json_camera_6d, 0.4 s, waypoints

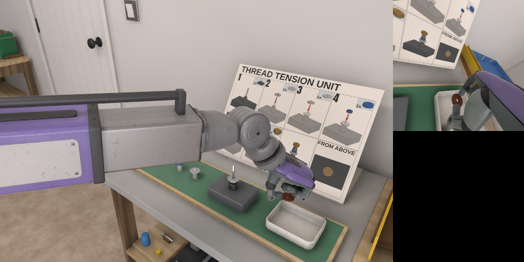R 204 152 653, 2 88 48, 99 -8 11, 5, tips 18 29 104, 18 65 106, 7 33 70, -7 29 64, -17 30 57. Base. Camera 531, -3 -88 -48
{"arm": {"position": [0.204, 0.152, 0.653], "rotation": [-0.135, -0.477, 0.869, 0.991, -0.081, 0.109], "gripper": 0.005, "thumb": [0.018, 0.029, 0.104], "index": [0.018, 0.065, 0.106], "middle": [0.007, 0.033, 0.070], "ring": [-0.007, 0.029, 0.064], "little": [-0.017, 0.030, 0.057]}, "base": [0.000, 0.000, 0.000]}

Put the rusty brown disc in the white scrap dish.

{"arm": {"position": [0.233, 0.196, 0.650], "rotation": [0.122, -0.476, 0.871, 0.992, 0.038, -0.118], "gripper": 0.000, "thumb": [0.018, 0.037, 0.101], "index": [0.020, 0.055, 0.100], "middle": [0.007, 0.032, 0.070], "ring": [-0.008, 0.029, 0.064], "little": [-0.016, 0.031, 0.058]}, "base": [0.000, 0.000, 0.000]}
